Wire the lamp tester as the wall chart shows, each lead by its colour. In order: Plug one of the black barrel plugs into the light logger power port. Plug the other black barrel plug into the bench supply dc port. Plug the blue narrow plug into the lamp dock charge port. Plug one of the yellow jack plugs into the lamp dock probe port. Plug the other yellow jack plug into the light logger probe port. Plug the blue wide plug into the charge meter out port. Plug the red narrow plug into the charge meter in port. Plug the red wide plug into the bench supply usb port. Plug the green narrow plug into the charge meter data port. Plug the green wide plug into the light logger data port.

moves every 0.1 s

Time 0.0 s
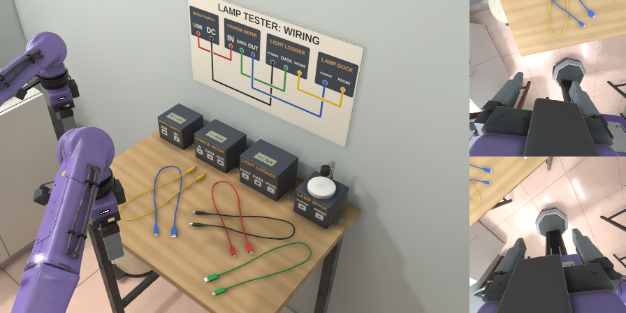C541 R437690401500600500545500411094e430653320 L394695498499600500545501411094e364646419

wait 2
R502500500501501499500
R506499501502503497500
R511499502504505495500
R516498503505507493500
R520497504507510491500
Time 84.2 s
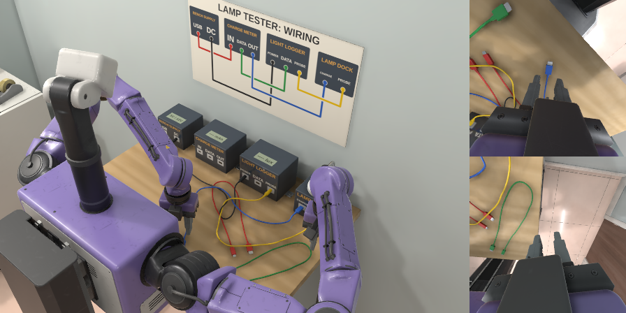C541 R553745436500600501592500461026e538700353 L464766471501600500403500522030e412679529

hold
hold
hold
L500510501501498501500
L500521502501497500500
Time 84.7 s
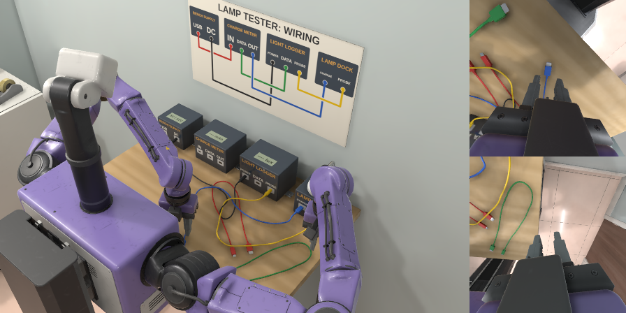C541 R553745436500600501592500461026e538700353 L463768471500600500402499522030e413679529

L500528503500497500500e509514503
L501528503500497500500e509517504
L500524502
L499519501
L499511500
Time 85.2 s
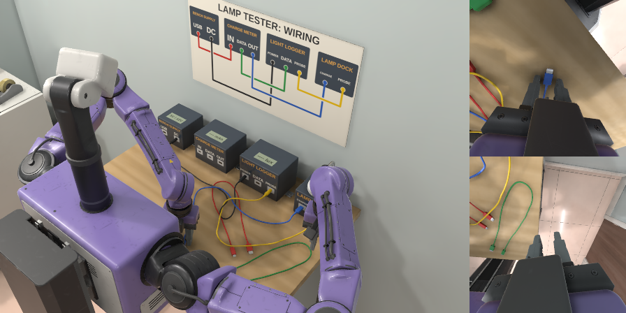C541 R553745436500600500592500461026e538700353 L464779472499600501402499518030e417686530

hold
hold
L500500500500500500484
hold
hold
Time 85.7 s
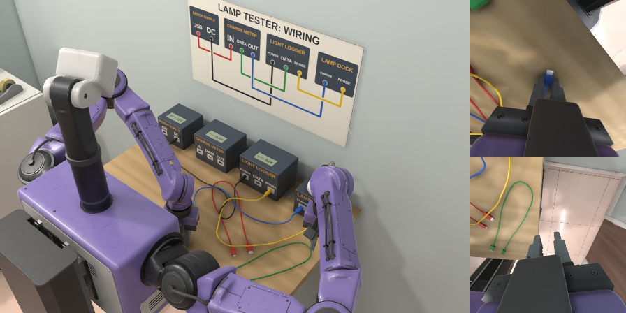C541 R553745436500600500592500461026e538700353 L464780472499600501402499518016e418686530

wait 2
L500503500
L500506500
L500506500
L500505500500500500492
L500503500500500500492
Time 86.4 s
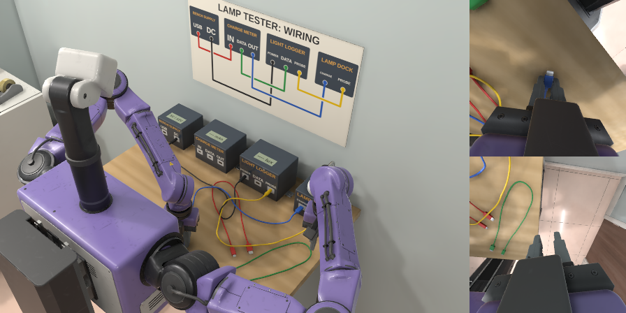C541 R553745436500600501592500461026e538700353 L464781472500600500402500518016e418687530

L500502500500500500492
hold
R500500500
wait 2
L500489500500497500500
L500475501500492500500e490485499
L502460507500479500500e482474497
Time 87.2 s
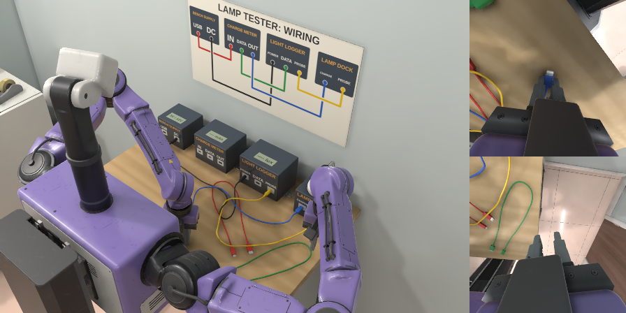C541 R553745436500600500592500461026e538700353 L464777472500600500401500514015e416684530

L503456514500466500500e476469496
L506464526500456500500e474471496
L508477536500451500500e475478497
L510490542499450501500e480485498
L510497544500450500500e485488498
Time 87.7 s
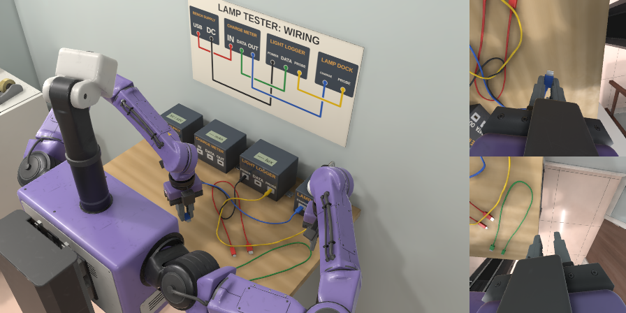C541 R553745436500600501592500461026e538700353 L467763484500600500413500450015e405673529

L510500542500450500500e489490497
L509500541501449500500e492490496
L509500540501449500500e495490495
L509500541501450500500e497490494
L510500542501450499500e500491494
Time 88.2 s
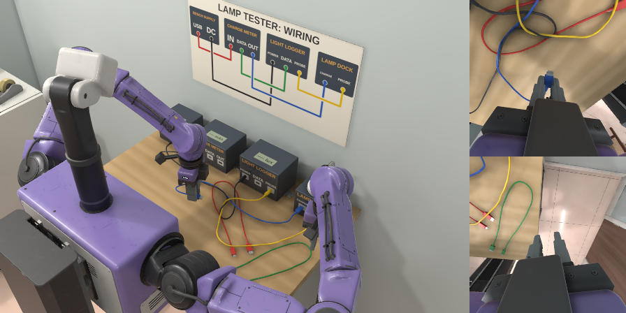C541 R553745436500600501592500461026e538700353 L472763503500600500477500403015e402668527

L510500543501450499500e502493494
L510500544501450499500e505494494
L510501546501450500500e508496494
L512502551501451500500e511500496
L513505553501455500500
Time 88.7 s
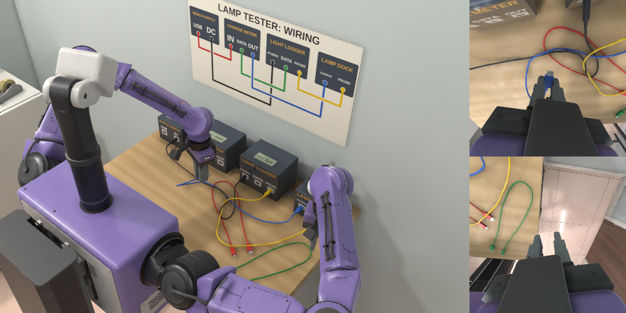C541 R553745436500600501592500461026e538700353 L477764524501600501554500416015e404667525

L513515546501469499500
L514523535501484499500
L512522523
L511515516
L507507509
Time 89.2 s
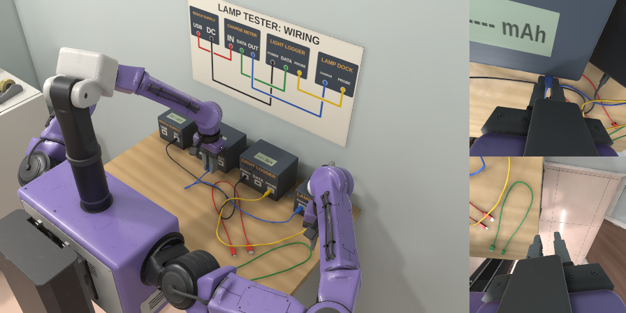C541 R553745436500600500592500461026e538700353 L484771540501600501576500436015e412673526

hold
hold
hold
L500500500
L503500502
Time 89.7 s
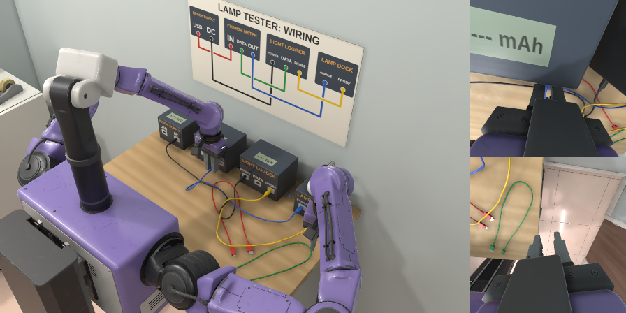C541 R553745436500600500592500461026e538700353 L485772541501600502576500435015e413674526

L505500504499500500500
L506500505
L505500506
L506500507
L507500508
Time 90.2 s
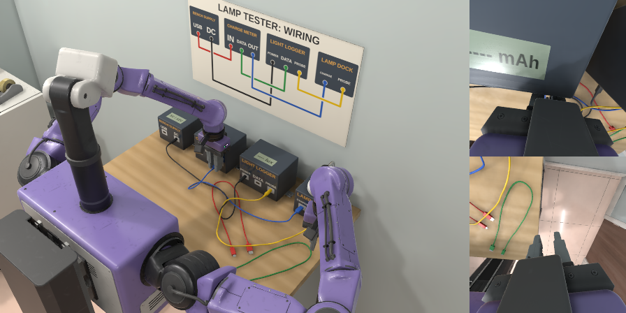C541 R553745436500600501592500461026e538700353 L487772543501600501576500435015e415676527

L508500510
L509500511
hold
hold
hold
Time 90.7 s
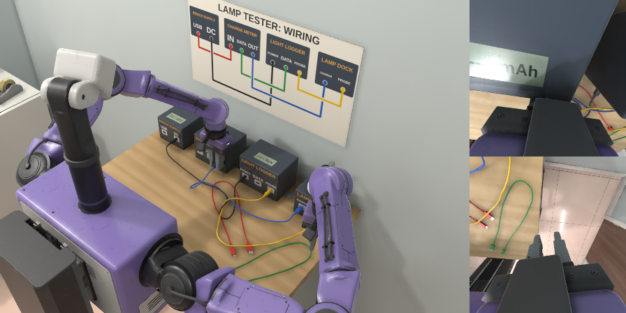C541 R552745435500600501592500461026e538700353 L488772544500600500576500435015e416679527

L501501502
L499501498e493496501
L498500498
L498500497
hold
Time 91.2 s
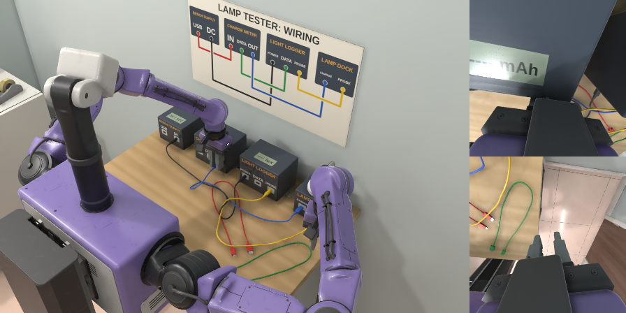C541 R553745436500600500592500461026e538700353 L488772544501600501576500435015e415677527

hold
L499500497500500500512
hold
L499500498
hold
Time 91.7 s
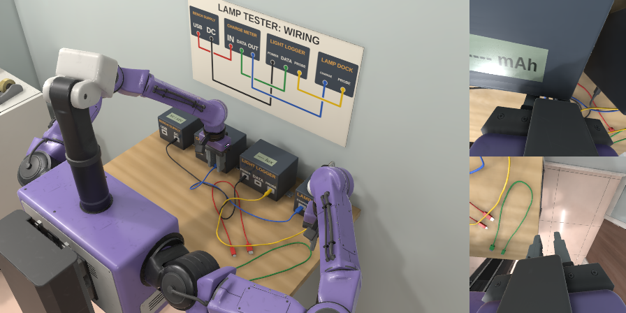C541 R553745436500600501592500461026e538700353 L488772543501600502576500435027e415677527

L499498500
L498485496
L497471489500502500500
L499468474500513500500
L503476458499526500500
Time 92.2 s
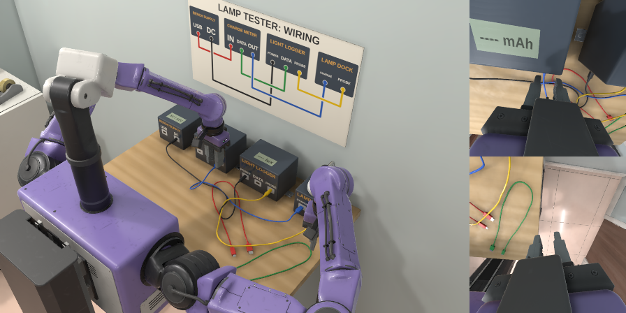C541 R553745436500600500592500461026e538700353 L487763537502600502570500428027e412672525

L507489446499538501500e500494496
L510498443499544501500e506501498
L511503443500547501500e510506500
L511504445500549501500e513509499
L511504447499549500500e515511499
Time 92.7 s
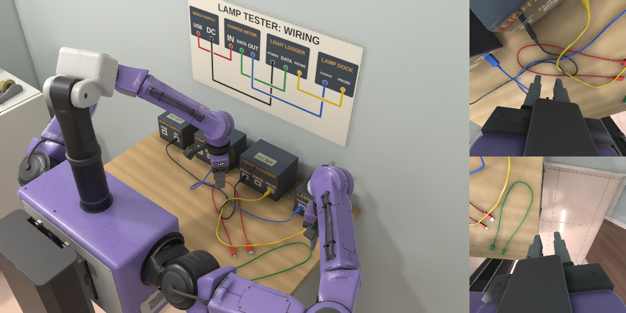C541 R553745436500600500592500461026e538700353 L491762511501600501505501400027e414672524

L510505448499549500500e517512498
L510504449499549500500e518512497
L510504449500549500500e521514495
L510504448500549500500e523515493
L511504446500549500500e526516490
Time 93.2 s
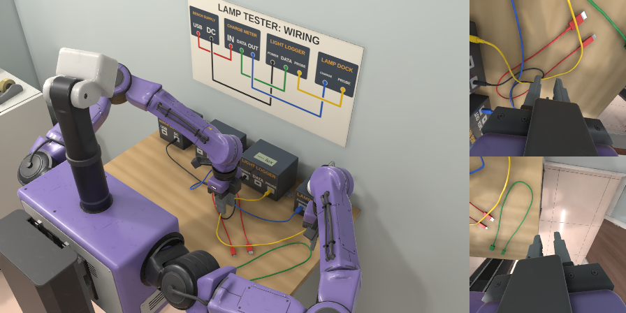C541 R553745436500600500592500461026e538700353 L495764487500600500432500427027e423677521

L511504444500547500500e528516487
L512504444500544500500e529516483
L510504450499535500500e526514482
L508504459499526500500e521511484
L504502476500515500500e512507490
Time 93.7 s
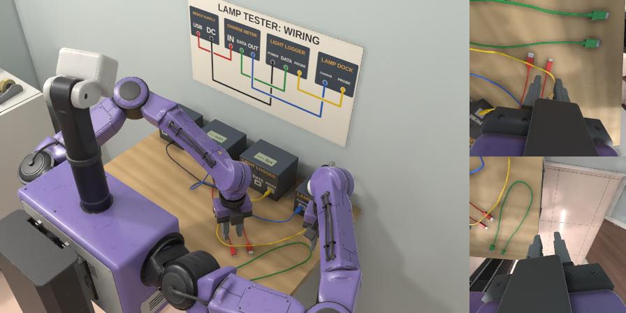C541 R553745436500600501592500461026e538700353 L499766464499600500403499477027e435684514

L501501489
hold
hold
hold
L501510497500500500494
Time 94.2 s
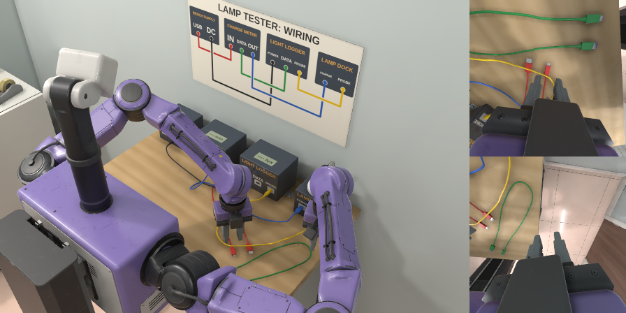C541 R553745436500600501592500461026e538700353 L499766463499600500402500479026e437685512

L502521493499501499500
L502530492499502499500
L502531493500502500500
L501527495500502500500
L500520497e505514500
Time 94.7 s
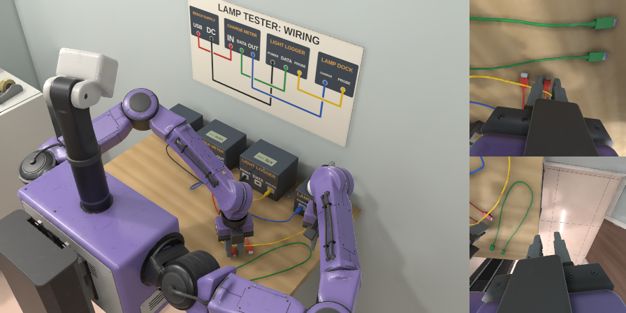C541 R553745436500600500592500461026e538700353 L500779460500600500402500482021e441691510

L500511500e502509502
L499505501
L499501505
L498500508
L497500512
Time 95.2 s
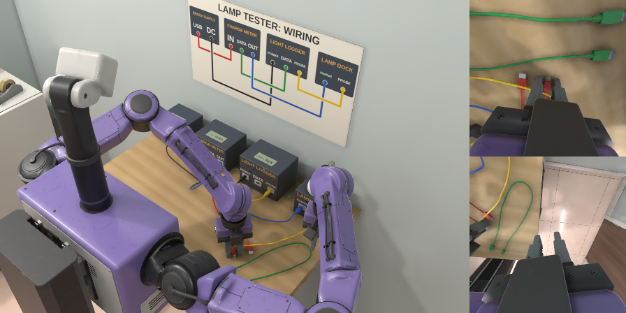C541 R553745436500600501592500461026e538700353 L500781461500600500402500482021e441693511

L497500512
L498498509
L499496504
hold
hold
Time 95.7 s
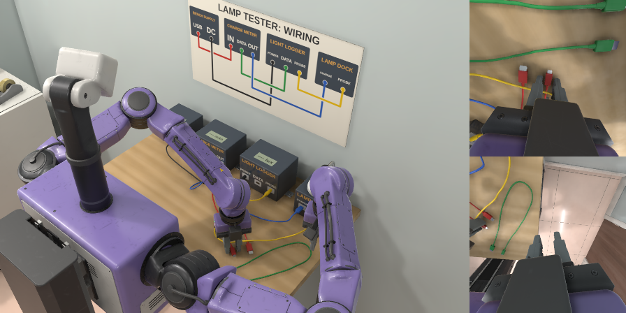C541 R553745436500600501592500461026e538700353 L499780465500600500402500482021e439692514

hold
L500500500500500500490
hold
hold
hold
L500502500
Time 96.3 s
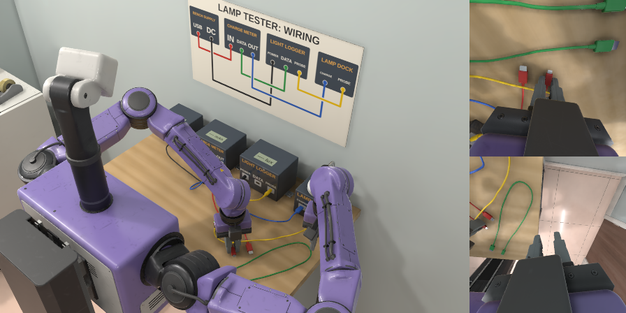C541 R553745436500600501592500461026e538700353 L499780465500600500402500482012e439692513

L499505500
L499506500
hold
L500503500500500500493
L500502500500500500494
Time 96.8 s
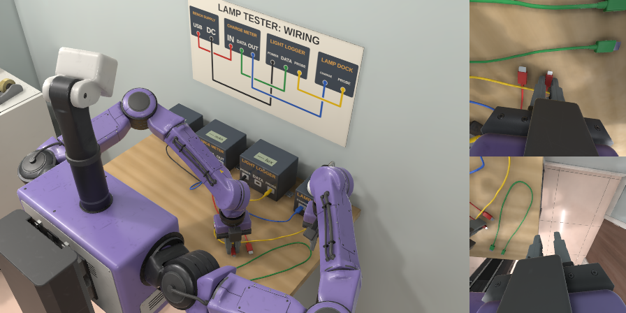C541 R553745436500600501592500461026e538700353 L499781465500600500402500482012e439692513

L500501500500500500494
hold
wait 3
L499488500500498500500
L499473502500494500500e493486502
L496458509500485500500e486476505
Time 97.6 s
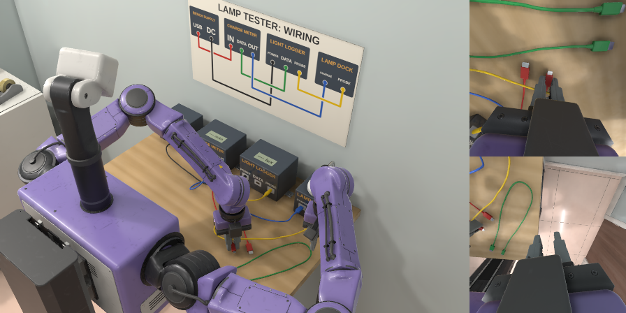C541 R553745436500600500592500461026e538700353 L499777465501600500402501480012e438690514

L491454518500476501500
L484464534500468501500
L477479548499462501500
L473492557499457500500e459480522
L472498560500454500500e459484520
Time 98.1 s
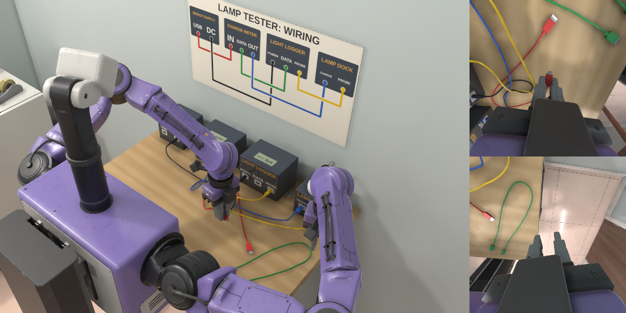C541 R553745436500600501592500461026e538700353 L491763484501600499429500429012e424677521

L472501561500452501500
L472501560500450501500
L472500560500449501500e463486509
L472500560500450500500e465489507
L472500560500451500500e467491506
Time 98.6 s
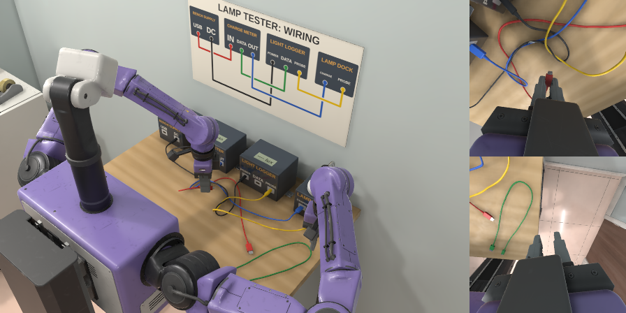C541 R553745436500600501592500461026e538700353 L479763512502600499502499400012e406671527

L472501560501453500500e471492504
L472501559501455501500e474494503
L472501559501458501500e477497502
L473501560500461501500e480500503
L475504559501467500500e484503505
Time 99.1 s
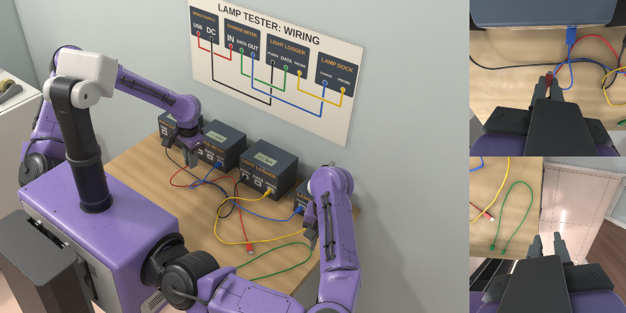C541 R553745436500600501592500461026e538700353 L467764540501600500565499424012e394669529

L485514549501477500500e496510508
L496524538501488500500
L506523526
L510516518
L508508509
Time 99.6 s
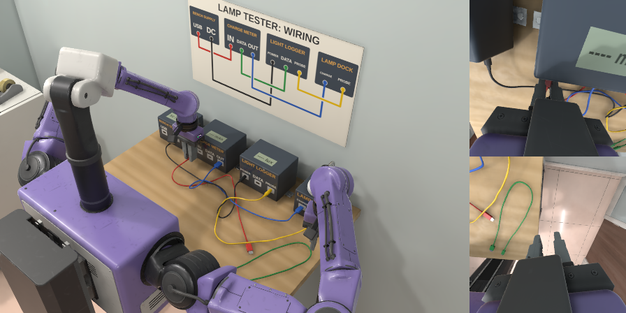C541 R553745436500600500592500461026e538700353 L467772555501600501576500435012e396675533

hold
hold
L500500500
hold
L501500501
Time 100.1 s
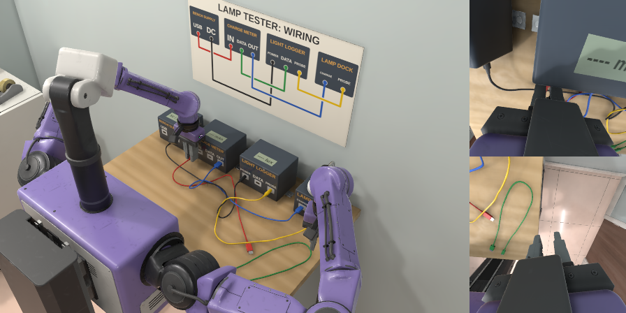C541 R553745436500600500592500461026e538700353 L467772555501600501576500435012e397676533

L503499503
L506498505
L507499507
L507499507
L506500507
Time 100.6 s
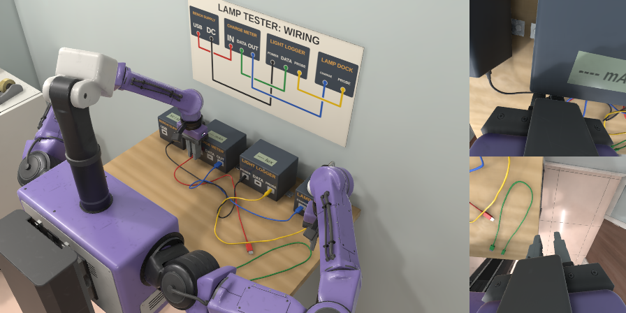C541 R553745436500600501592500461026e538700353 L470772558501600501576500435012e399677533

L506500508
L508500510
L508500511
L508500510
L506500508502500499500
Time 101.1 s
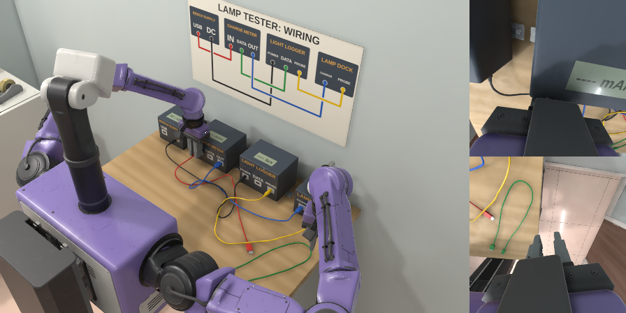C541 R552745435500600501592500461026e538700353 L470772559500600500576500435012e401679533

R502501502
hold
hold
L503500503
L500500499
L499500498
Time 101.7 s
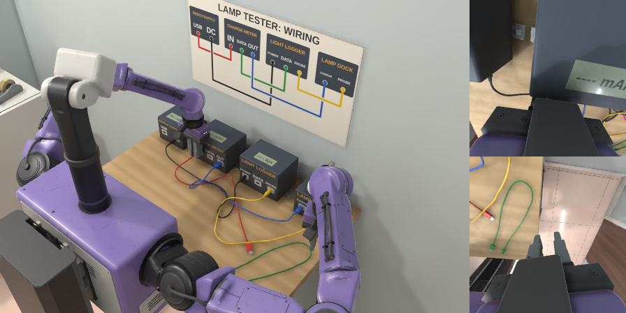C541 R553745436500600501592500461026e538700353 L470772559500600501576500435012e401677533

L499500498
hold
hold
hold
R500500500 L499500499499500500512
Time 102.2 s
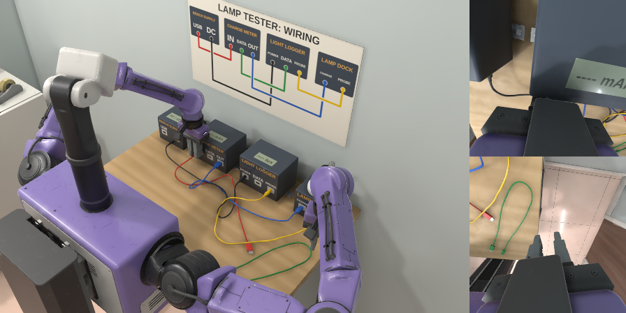C541 R553745436500600500592500460026e538700353 L470772559501600502576500435014e400677533

hold
hold
hold
R501500498 L500497499
R512500490 L499484495e493493498
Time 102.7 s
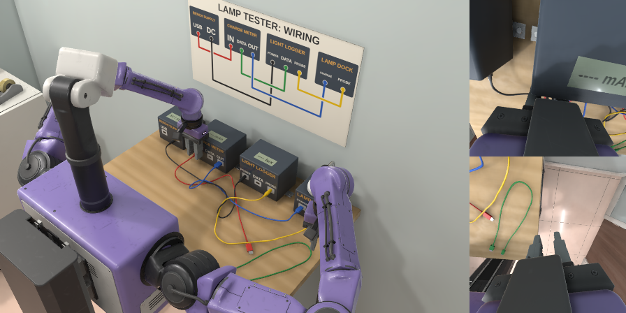C541 R553745435500600500592500461026e538700353 L470771558501600501576500435024e400677533

R523500480 L499470489500502500500e488486494
R530500474 L505468474500511500500e491483492
R529500475499501500500 L514476459500521500506e500486491
R520500484 L522488448500530501500e510492493
L526498445500535501500e517499495
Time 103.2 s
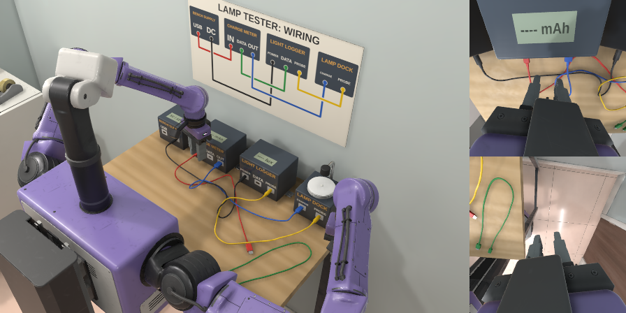C541 R564745426500600500592500460026e536709349 L475761542501600501555501417030e398671530

L528503445499540500500e521504497
L528504444499543500500e524507497
L529504444499545500500e526509497
L529504443500546500500e529511496
L529504444499547500500e530513495
